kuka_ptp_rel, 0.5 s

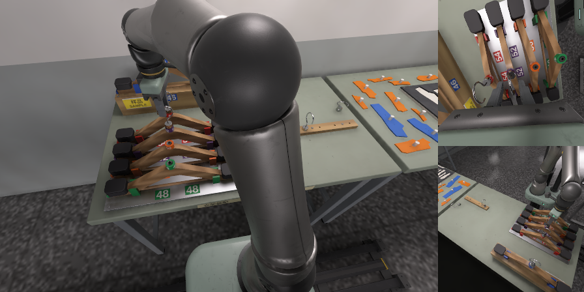R joints -39 18 -15 90 5 72 125, 489 231 226, 0 0 -100, -98 20 0, 32. Torso joints 422. Base. Camera 7 138 627, 61 -10 -79, -16 -99 0

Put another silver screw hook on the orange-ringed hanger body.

PTP_REL {A1 1.35, A2 -2.42, A3 -1.94, A4 -4.00, A5 -0.61, A6 5.86, A7 3.67}
